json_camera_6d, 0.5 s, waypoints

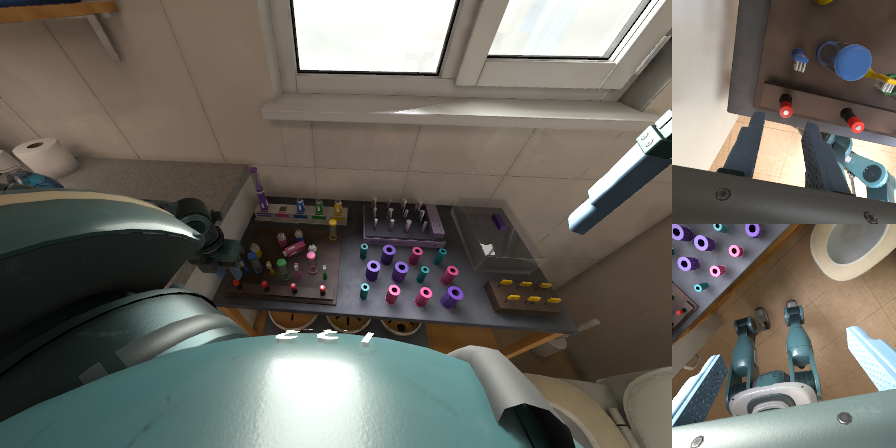R 267 17 172, 0 69 73, 85 39 -36, 110. L -278 130 585, 0 68 73, 100 5 -5, 35. Base. Head 32 47. Camera 605, 0 -69 -73
{"right": {"position": [0.267, 0.017, 0.172], "rotation": [0.530, -0.618, 0.581, 0.848, 0.386, -0.363], "gripper": 0.110}, "left": {"position": [-0.278, 0.130, 0.585], "rotation": [0.075, -0.728, 0.681, 0.997, 0.054, -0.052], "gripper": 0.035}, "base": [0.000, 0.000, 0.000], "head": [0.558, 0.816]}

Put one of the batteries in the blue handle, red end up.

{"right": {"position": [0.267, 0.017, 0.172], "rotation": [0.529, -0.618, 0.581, 0.848, 0.386, -0.363], "gripper": 0.110}, "left": {"position": [-0.276, 0.155, 0.613], "rotation": [0.074, -0.728, 0.682, 0.997, 0.054, -0.051], "gripper": 0.026}, "base": [0.000, 0.000, 0.000], "head": [0.557, 0.816]}
